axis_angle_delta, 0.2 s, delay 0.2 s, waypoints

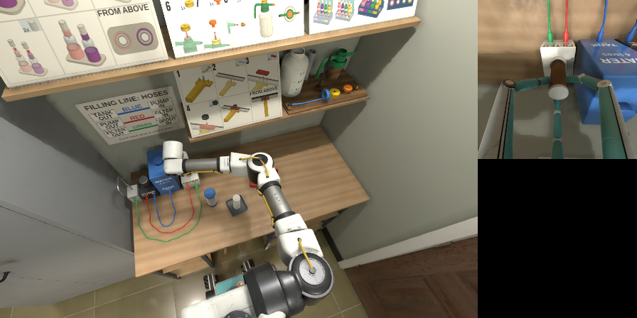R 703 70 1021, 34 -3 -94, 50 86 15, 36, tips 0 -22 199, 22 13 199, -21 12 199. Camera 44 -25 2017, 51 -17 -84, -31 -95 0

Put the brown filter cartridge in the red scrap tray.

position: -1.5 -0.4 5.1; rotation: -0.35 -0.94 -0.04 0.1; gripper: 2.1; thumb: 0.0 1.3 -0.3; index: -1.8 -1.1 -0.6; middle: 1.7 -0.9 -0.5
